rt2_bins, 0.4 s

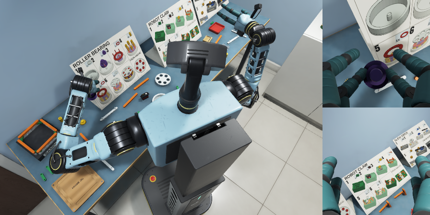R 423 -446 445, 99 -5 -10, -8 -92 -39, 112, tips 19 -66 131, 19 66 131, -19 66 131, -19 -66 131. L 497 287 185, 57 -4 -82, -8 -100 -1, 48, tips 19 32 131, 19 -32 131, -19 -22 134, -19 22 134. Base. Camera -254 242 1030, 49 -23 -84, -43 -90 0

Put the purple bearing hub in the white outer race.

0 128 128 128 128 128 128 0 128 128 128 128 128 128 128 128 128 128 128 128 123 56 108 128 129 79 145 128 128 128 128 128 128 128 128 128 128 128 128 128 128 128
